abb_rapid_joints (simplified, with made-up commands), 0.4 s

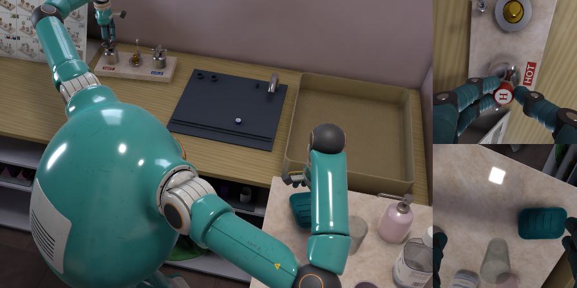R joints 10 94 42 127 -67 111 166, 303 -382 254, 0 1 -100, 50 87 0, 126, tips 0 -75 146, 12 74 147, -12 74 147. L joints 26 103 -19 62 -72 83 -156, 379 696 130, 0 -1 -100, -68 -73 0, 16, tips 0 18 146, 12 -13 147, -12 -18 148. Torso joints 425. Base. Camera -314 -738 1187, 45 51 -73, 76 -65 1
T_ROB_R: MoveAbsJ [10.0,94.4,41.6,127.1,-67.4,111.2,166.1], v10, fine, tool0;
T_ROB_R: g_MoveTo 126.1;
T_ROB_R: Set_thumb [0.0,-74.9,145.6];
T_ROB_R: Set_index [11.5,73.7,146.7];
T_ROB_R: Set_middle [-11.5,73.7,146.7];
T_ROB_L: MoveAbsJ [25.9,102.8,-18.6,62.5,-72.4,82.9,-156.3], v10, fine, tool0;
T_ROB_L: g_MoveTo 16.4;
T_ROB_L: Set_thumb [0.0,18.1,146.0];
T_ROB_L: Set_index [11.5,-13.3,146.9];
T_ROB_L: Set_middle [-11.5,-17.6,147.6];
Set_torso [425.1];
Set_base [0.0,0.0,0.0];

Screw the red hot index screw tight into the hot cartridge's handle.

T_ROB_R: Set_index [11.5,73.6,146.8];
T_ROB_R: Set_middle [-11.5,73.6,146.8];
T_ROB_L: MoveAbsJ [27.1,103.0,-19.7,62.2,-72.2,83.1,-133.5], v20, fine, tool0;
T_ROB_L: g_MoveTo 29.5;
T_ROB_L: Set_thumb [0.0,23.4,145.5];
T_ROB_L: Set_index [11.5,-22.9,145.9];
T_ROB_L: Set_middle [-11.5,-22.3,147.1];
